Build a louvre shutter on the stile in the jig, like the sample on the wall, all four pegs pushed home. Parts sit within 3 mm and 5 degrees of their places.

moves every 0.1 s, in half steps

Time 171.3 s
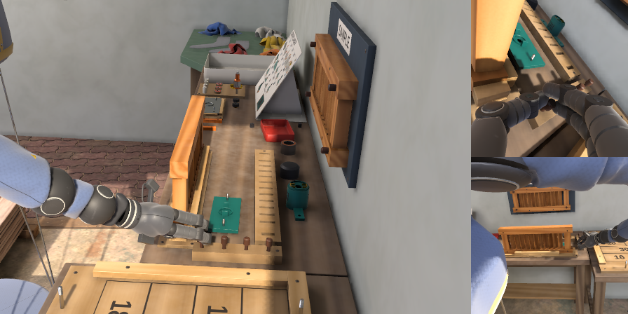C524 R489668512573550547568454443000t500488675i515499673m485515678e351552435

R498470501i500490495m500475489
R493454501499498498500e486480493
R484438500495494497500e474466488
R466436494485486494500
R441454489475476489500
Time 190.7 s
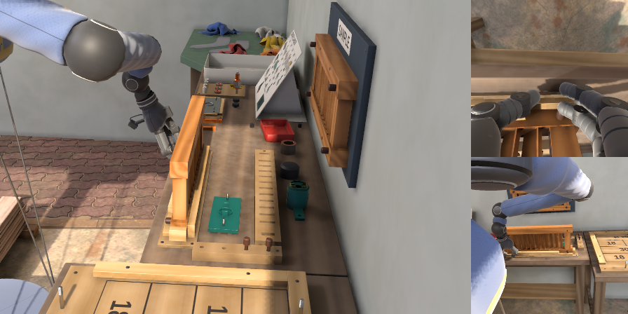C524 R463674632542590510500489599027t500475676i515524678m485524677e436569518

R483484496
R458470490501504502500e504478492
R438450484503504503500e516432494
R448422475504508505500m500499499e514414483
R470398467506512508500e501416460
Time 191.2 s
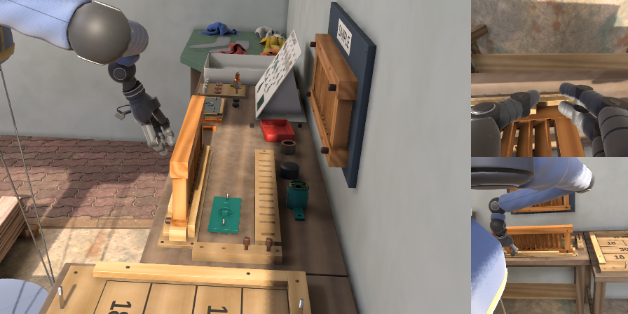C524 R454664628541591510505487599027t500475676i515524678m485525679e438557516

R485384460508514509500e490418441
R494378455507514512500e482416434
R497376456507514512500e476414431
R496374454509514511500e467414426
R502378446510516512500
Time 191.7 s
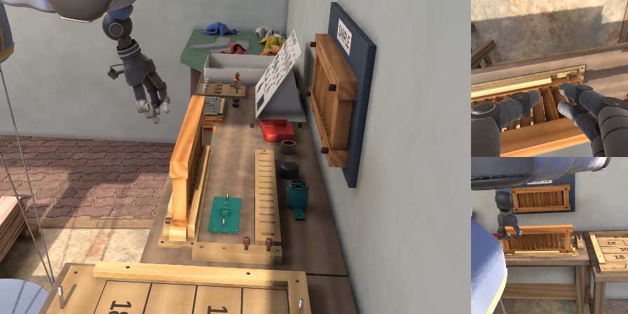C524 R451632615535593513519480596027t500475676i515524678m485524678e433534500

R509390435512520511500e439434402
R526416419513522510500e422430388
R540444407516524507500e408452384
R549472397519526507500e398500384
R560484390519528505500e395526387
